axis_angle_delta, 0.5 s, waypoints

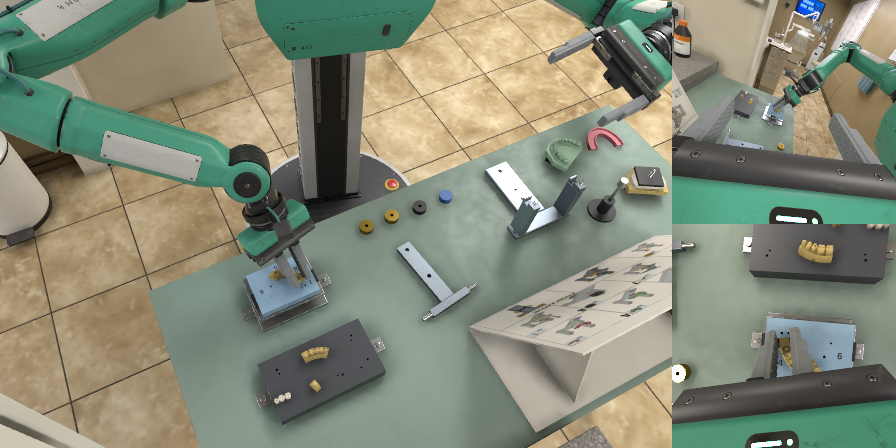R 534 -151 70, 44 27 -86, 51 -86 -1, 15. L 430 293 331, 33 -94 -7, -92 -34 20, 110. Base. Camera 954 -160 899, -52 9 -85, 17 99 0

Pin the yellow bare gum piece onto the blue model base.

right position: 0.0 0.0 -0.7; gripper: 0.0
left position: 0.0 0.0 0.0
base: 0.0 0.0 0.0
